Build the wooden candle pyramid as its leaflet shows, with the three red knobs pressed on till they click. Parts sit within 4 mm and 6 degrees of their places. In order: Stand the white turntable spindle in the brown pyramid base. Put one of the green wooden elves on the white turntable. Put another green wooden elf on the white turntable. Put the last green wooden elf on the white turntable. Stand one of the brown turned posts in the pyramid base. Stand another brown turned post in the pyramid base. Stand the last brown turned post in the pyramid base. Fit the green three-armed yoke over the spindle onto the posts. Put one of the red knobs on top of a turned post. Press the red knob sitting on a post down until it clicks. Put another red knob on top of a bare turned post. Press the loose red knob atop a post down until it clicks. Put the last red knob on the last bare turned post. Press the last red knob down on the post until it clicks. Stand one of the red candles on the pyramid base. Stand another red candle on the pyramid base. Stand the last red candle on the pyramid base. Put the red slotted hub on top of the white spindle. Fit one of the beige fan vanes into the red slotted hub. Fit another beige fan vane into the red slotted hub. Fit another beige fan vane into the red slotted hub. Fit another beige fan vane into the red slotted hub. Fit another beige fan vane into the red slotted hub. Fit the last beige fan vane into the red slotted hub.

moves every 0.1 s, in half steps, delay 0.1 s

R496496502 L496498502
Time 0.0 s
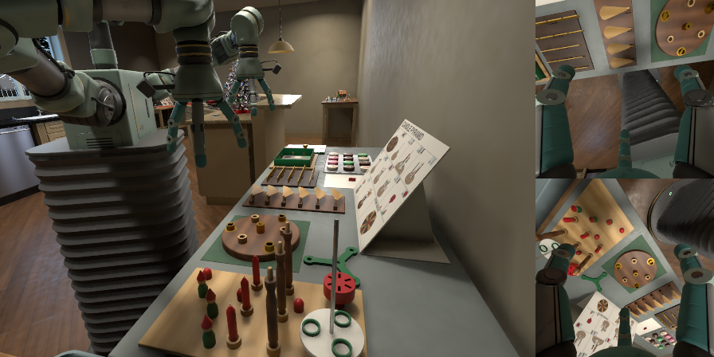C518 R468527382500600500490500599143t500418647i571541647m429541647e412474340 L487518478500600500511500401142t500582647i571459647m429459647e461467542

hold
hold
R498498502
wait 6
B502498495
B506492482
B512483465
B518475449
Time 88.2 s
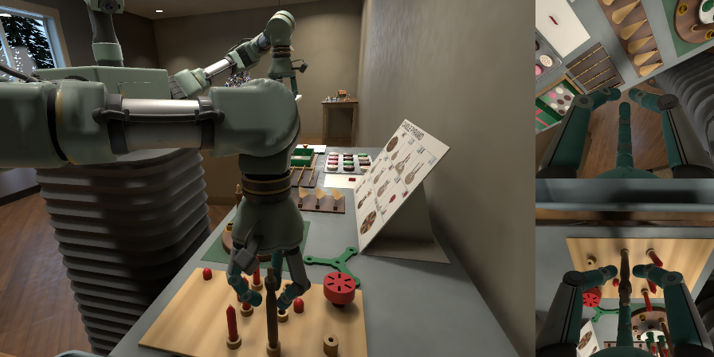C518 R497570330500600500429500570026t500479646i518511646m482511646e428504314 L513517495500600500474500404014t500515647i513492647m487492647e480473556

hold
hold
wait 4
Rt500503500i496498500m503498500
hold
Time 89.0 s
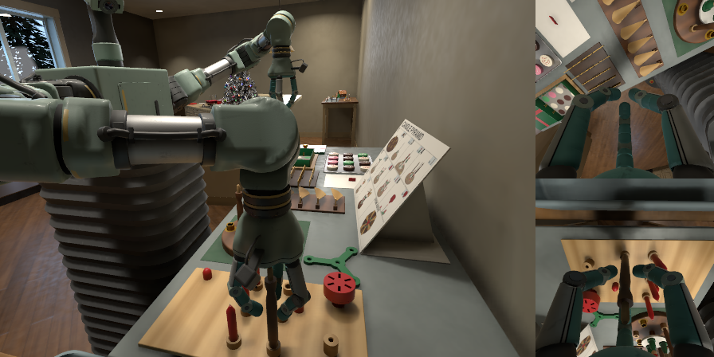C518 R497573331500600500429500571026t500480646i518511646m482511646e428505314 L513517495500600500474500403014t500515647i513492647m487492647e480473556

Rt500503500i496498500m503498500
Rt500503501i496497500m504498500
Rt500503501i496497500m504498500
Rt500504500i496497500m504498500
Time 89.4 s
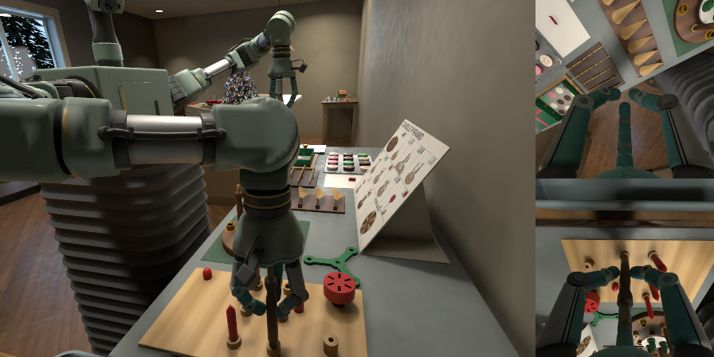C518 R497572331500600500429500570016t500484647i513508647m486508646e428505314 L513517495500600500474500403014t500515647i513492647m487492647e480473556

Rt500505500i496498500m504497500
Rt500504498i495497498m504497498
Rt500511494i485492491m514491491
Rt500518489i477486483m523486483
R496488500t500521488i475485481m525486481
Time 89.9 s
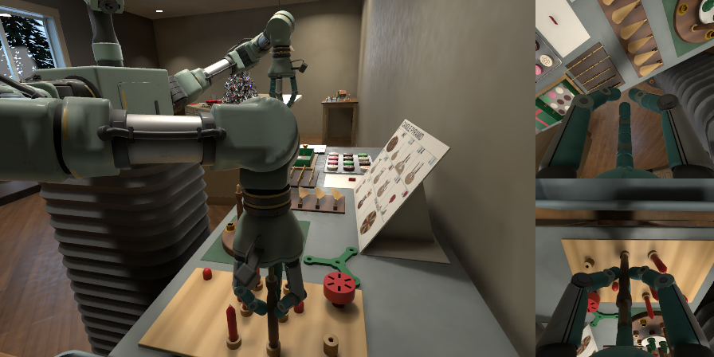C518 R497572331500600500429500570011t500486646i511507646m488507646e428505314 L513517495500600500474500403014t500515647i513492647m487492647e480473556

R496470500
R499454518t500520489
R504450550
R509456588t500519489m523486483
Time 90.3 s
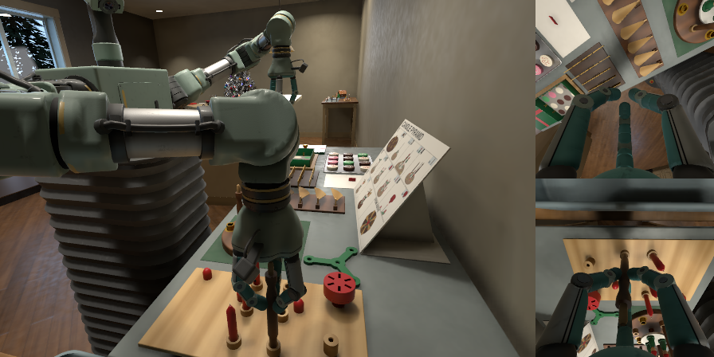C518 R497569331500600500429500571010t500487646i510506646m489507646e429503314 L513517495500600500474500403014t500515647i513492647m487492647e480473556

R515468618
R515478634
R515484642
R516486644
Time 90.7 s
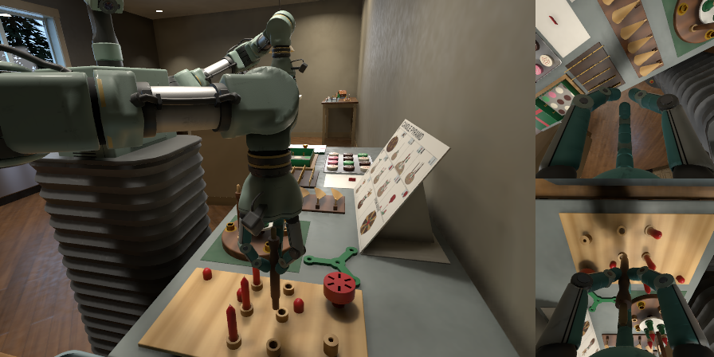C518 R499564349500600500429500570010t500487646i510506646m489507646e437501319 L513517495500600500474500403014t500515647i513492647m487492647e480473556

R516488644
R516488644
R516488644
R516488644
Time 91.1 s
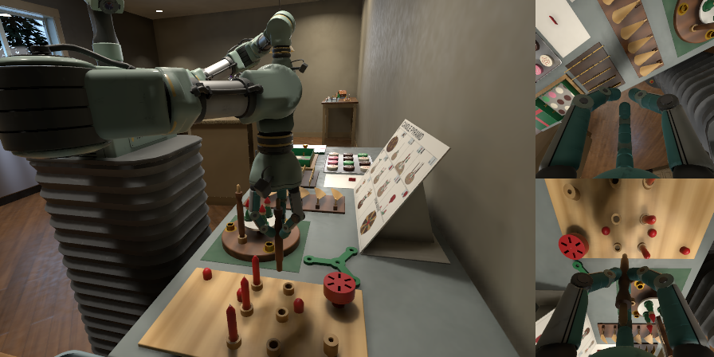C518 R502562371500600500429500571010t500487646i510506646m489507646e449501328 L513518495500600500474500404014t500515647i513492647m487492647e480473556

R516488644
R515488638
R513490630
R510492612
